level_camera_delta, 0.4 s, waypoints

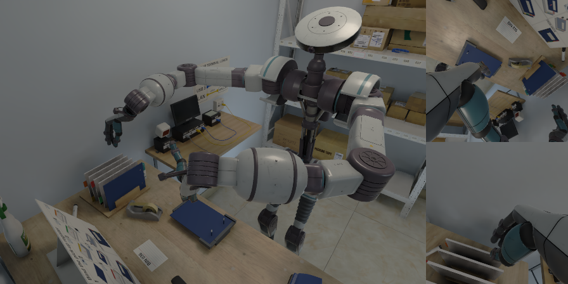R -464 663 1066, -17 95 -25, -78 3 63, 11, tips 21 42 153, 33 73 155, 9 74 155. L -114 549 720, -42 9 90, -15 -99 3, 119, tips 21 45 130, 30 -160 131, 6 -160 131. Base. Camera 916, 1 52 85, 100 -1 0

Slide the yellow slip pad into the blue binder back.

R501496474510494496501t500500500m500500500 L500500500t500500500i500500499 B500500500
